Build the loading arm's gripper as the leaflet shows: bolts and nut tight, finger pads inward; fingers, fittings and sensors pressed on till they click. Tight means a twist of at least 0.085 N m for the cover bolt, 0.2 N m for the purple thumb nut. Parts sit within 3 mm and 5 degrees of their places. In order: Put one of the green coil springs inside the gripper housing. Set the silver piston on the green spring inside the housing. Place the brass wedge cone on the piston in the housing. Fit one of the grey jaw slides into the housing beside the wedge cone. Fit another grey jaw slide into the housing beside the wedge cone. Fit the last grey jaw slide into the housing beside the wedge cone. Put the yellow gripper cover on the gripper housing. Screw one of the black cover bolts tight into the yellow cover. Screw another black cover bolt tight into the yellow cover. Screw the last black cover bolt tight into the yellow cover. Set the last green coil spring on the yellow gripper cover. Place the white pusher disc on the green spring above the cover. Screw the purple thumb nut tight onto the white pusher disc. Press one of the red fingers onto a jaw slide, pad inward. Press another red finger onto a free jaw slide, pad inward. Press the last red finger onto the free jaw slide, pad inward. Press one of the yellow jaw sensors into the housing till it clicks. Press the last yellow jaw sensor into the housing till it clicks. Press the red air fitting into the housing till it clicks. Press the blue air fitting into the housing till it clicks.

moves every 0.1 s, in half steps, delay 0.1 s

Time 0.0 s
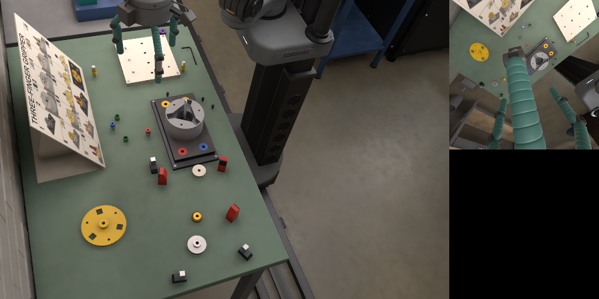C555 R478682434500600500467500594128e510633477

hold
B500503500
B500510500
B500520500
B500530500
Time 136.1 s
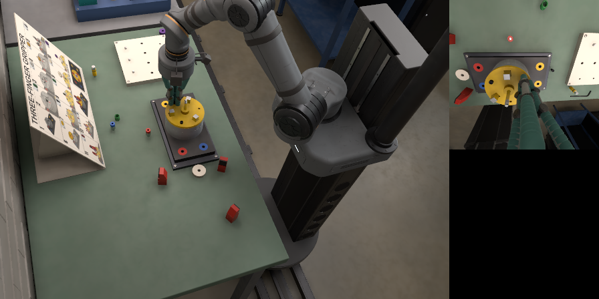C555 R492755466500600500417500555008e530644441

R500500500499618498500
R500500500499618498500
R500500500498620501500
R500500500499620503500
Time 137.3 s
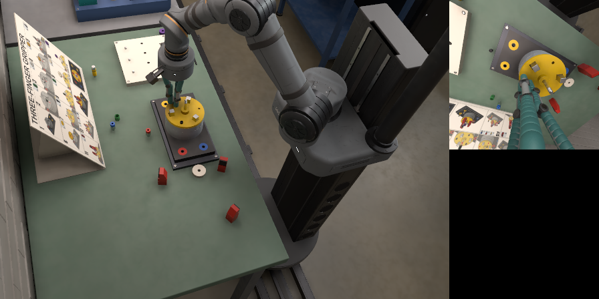C555 R492755466500600500599500487009e531646440

R500500500500620500500
R502500499500620500500e511508495
R502500499500620500500
R502500499500622500500
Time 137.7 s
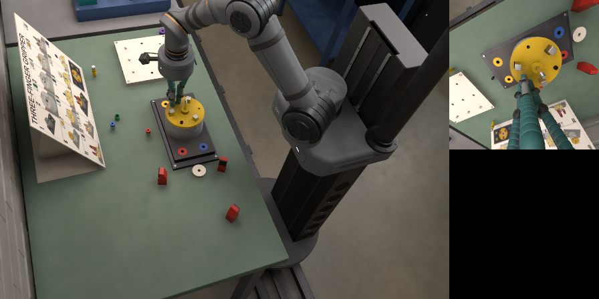C555 R492755466500600500552500415009e532647440

R500500500500622500500
R500500500500622500500
R502500499500612500500
R500500500500572500500
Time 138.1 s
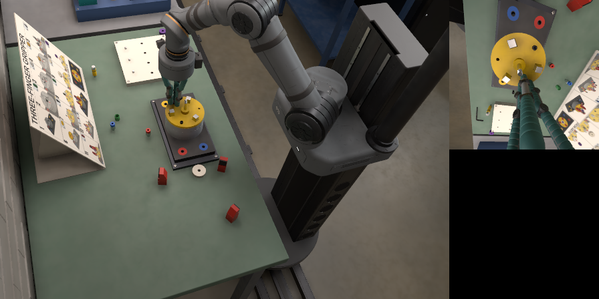C555 R492755466499600500466500406009e533647440

R500500500499526498500
hold
hold
R500500500500500500514
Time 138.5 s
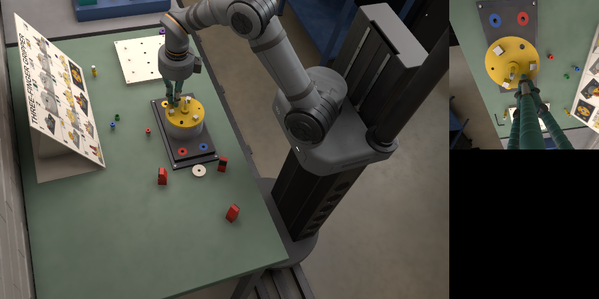C555 R492755466500600500447500415008e533648440

R500500500500500500508
hold
hold
R500496500
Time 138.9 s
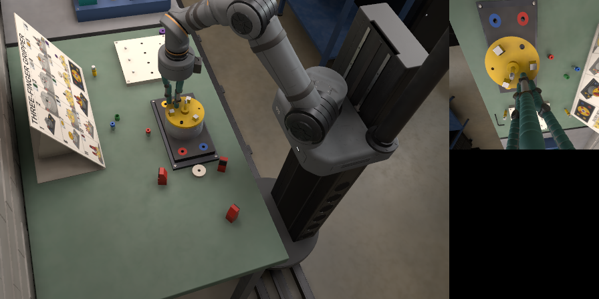C555 R492755466500600500447500415017e532648440

R500482500
R499466503500494500509
R497464514500472500500
R494476525500446500500
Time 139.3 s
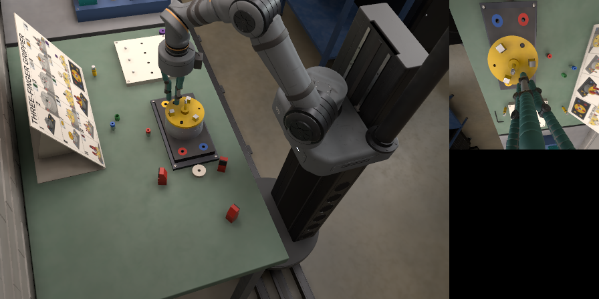C555 R492751467500600500451500413021e534646439

R490498537500420500500
R488516545500404500500
R487524548500398500500
R487524548500394500500
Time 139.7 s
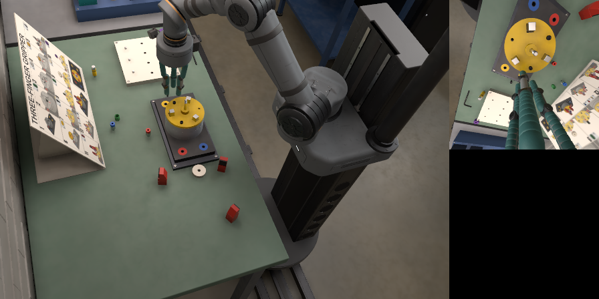C555 R490751475500600500510500401026e531646444

R489526547501394502500
R489524547501396502500
R489524547501396502500e482522537
R486528546501398502500e481526535
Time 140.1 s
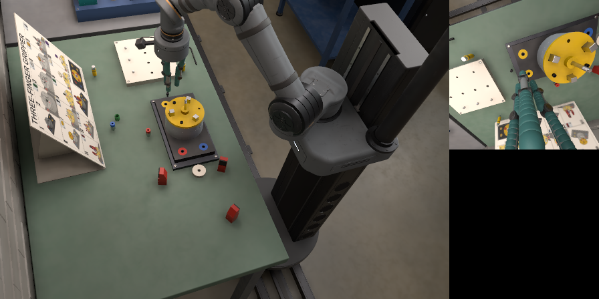C555 R487757486500600500584500445026e524651454

R489542540501410502500e479532534
R492554533500428500500
R495554519500458500500
R498544508501482502500
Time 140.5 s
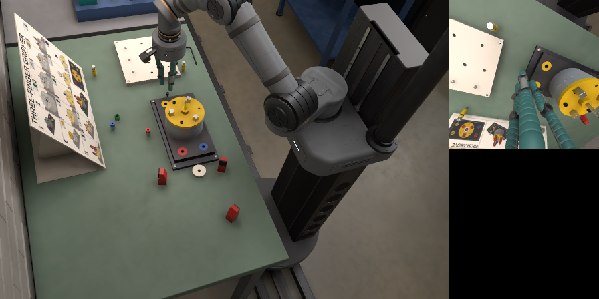C555 R486767493501600499600499495026e519658461

R500524500
R502508499
hold
hold
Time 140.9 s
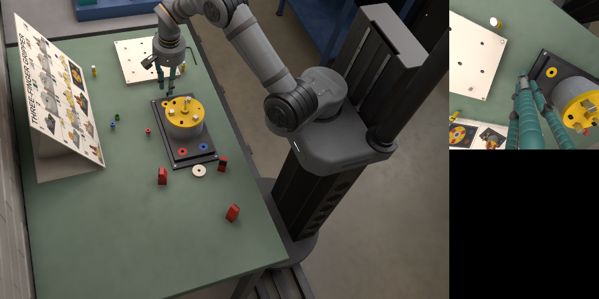C555 R486771494500600500600500497026e519660462

hold
R500490500500494500500
R500480500500484500500
R499484498500460500500
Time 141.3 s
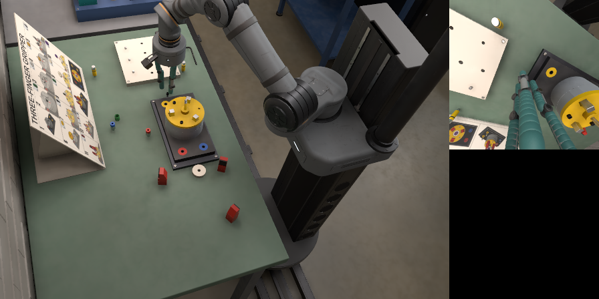C555 R486769494500600500600500501026e519660462

R499496498500436500500
R499508498500426500500
R499514498500434500500
R500522500500458500500
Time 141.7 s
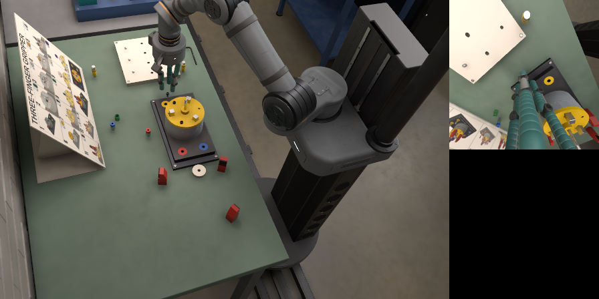C555 R486769493500600500590500545026e519658462

R500526500500482500500
R500520500
hold
hold
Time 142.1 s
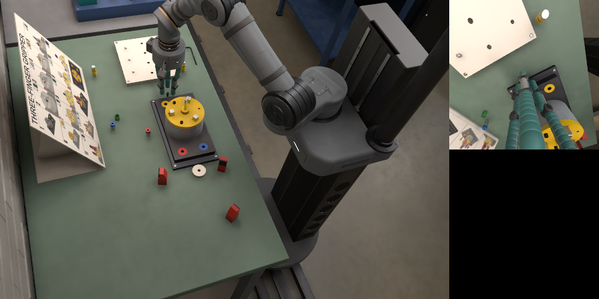C555 R485773493500600500583500556026e518660463

hold
hold
R500490500500496500500
R500480500500486500500
R500478500500464500500
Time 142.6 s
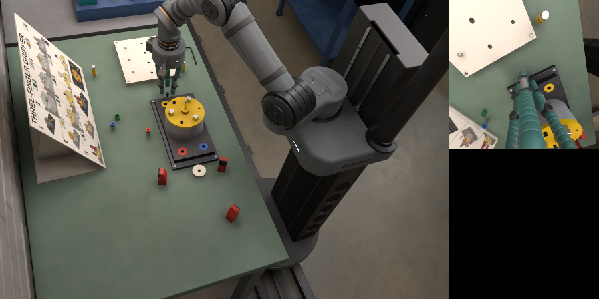C555 R485771493500600500580500560026e518659463

R500486500500442500500
R500498500500438500500
R500506500500446500500
R500516500499466498500
